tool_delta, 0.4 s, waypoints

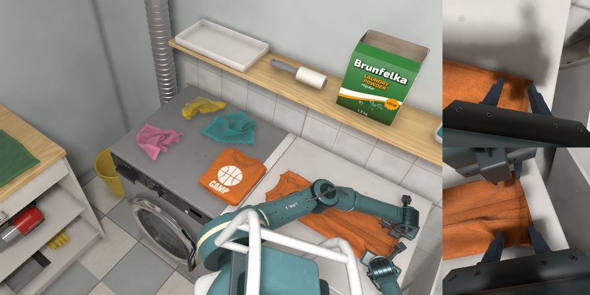R 546 1128 490, 37 80 48, 80 0 -60, 50. L 635 1129 608, 24 92 30, 80 -1 -60, 50. Base. Camera 1998, 1 75 66, 100 -1 0

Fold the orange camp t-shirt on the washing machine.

R500500502500499500497 L499499506500502500497 B500500500
